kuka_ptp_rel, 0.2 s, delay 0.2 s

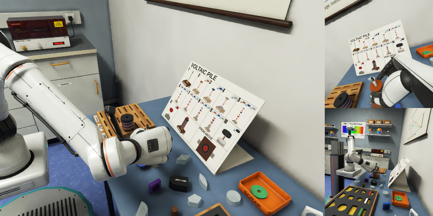R joints 55 24 98 39 91 -79, 552 -262 106, 17 80 -57, 98 -21 0, 27, tips 23 33 176, 21 97 178, 9 64 89, -15 61 80, -31 60 72. Torso joints 350. Camera 326 -806 576, 39 76 -52, 90 -45 2

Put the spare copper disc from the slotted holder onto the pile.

PTP_REL {A1 -0.04, A2 0.35, A3 -0.01, A4 0.19, A5 -0.21, A6 -0.23}
GRIP(11.7)
